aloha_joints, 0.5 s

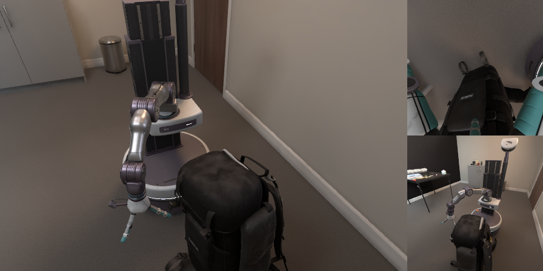R joints 28 67 58 47 -162, 520 -240 434, 12 -6 -99, -69 71 -13, 119, tips 0 -100 101, 87 50 100, -87 50 100. Torso joints 230. Camera 1091 -252 1239, -72 32 -61, 40 92 1
[0.481, 1.178, 1.014, 0.815, -2.826, 1.00, 0.000, -0.100, 0.101, 0.087, 0.050, 0.100, -0.087, 0.050, 0.100, 0.230]

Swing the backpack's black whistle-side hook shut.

[0.466, 1.090, 1.071, 0.868, -2.826, 1.00, 0.000, -0.101, 0.099, 0.088, 0.051, 0.099, -0.089, 0.052, 0.098, 0.230]
